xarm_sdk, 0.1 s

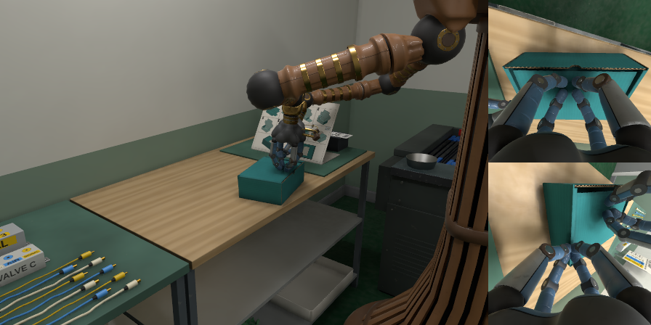R 647 -133 102, 11 66 -74, 67 50 55, 0, tips 0 -6 179, 10 4 179, 0 11 181, -10 2 180. L 578 2 105, 11 0 -99, -72 69 -8, 20, tips 0 20 179, 19 0 179, 0 -19 179, -20 0 179. Base. Camera 34 1404 642, 43 -84 -33, -89 -46 -1
right.set_servo_cartesian([647.2, -132.8, 102.1, 143.7, -22.9, 142.5])
right.set_gripper_position(0)
right.move_thumb(0.0, -6.4, 178.5)
right.move_index(10.0, 3.5, 179.1)
right.move_middle(-0.4, 10.8, 180.5)
right.move_ring(-9.9, 1.9, 179.8)
left.set_servo_cartesian([577.7, 2.4, 104.9, -175.4, 4.1, -133.2])
left.set_gripper_position(86)
left.move_thumb(0.0, 20.1, 179.0)
left.move_index(19.3, 0.2, 178.8)
left.move_middle(-0.4, -19.3, 179.2)
left.move_ring(-19.8, 0.3, 178.8)
base.move(0.0, 0.0, 0.0)

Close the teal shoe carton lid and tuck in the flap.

right.set_servo_cartesian([648.1, -134.3, 109.9, 145.0, -21.9, 142.8])
right.move_thumb(0.0, 19.5, 159.9)
right.move_index(-28.1, 0.3, 150.0)
right.move_middle(0.2, -29.8, 148.4)
right.move_ring(29.4, 0.4, 149.2)
left.set_servo_cartesian([580.2, 6.9, 126.3, -175.4, 4.0, -133.2])
left.set_gripper_position(108)
left.move_thumb(0.0, 24.9, 180.9)
left.move_index(21.0, 0.2, 178.9)
left.move_middle(-0.3, -21.0, 179.3)
left.move_ring(-20.2, 0.2, 179.0)
base.move(-0.1, 0.0, 0.0)
